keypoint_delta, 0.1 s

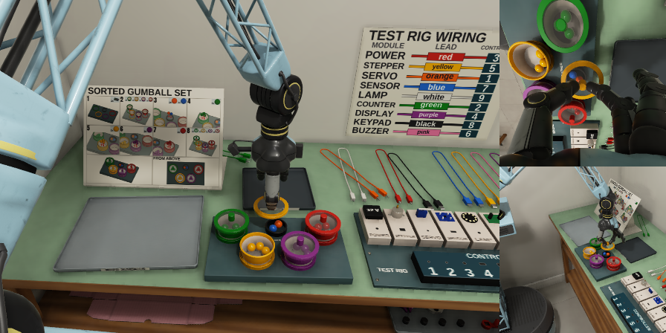R 60 565 733, 1 100 2, 7 -2 100, 10, tips 0 -18 175, 30 96 175, 0 15 178, -30 96 176. Camera 679, 1 54 84, 100 -1 0

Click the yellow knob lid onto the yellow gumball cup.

R483486450499500506499501486t500510496i500498501m500483493r500500500
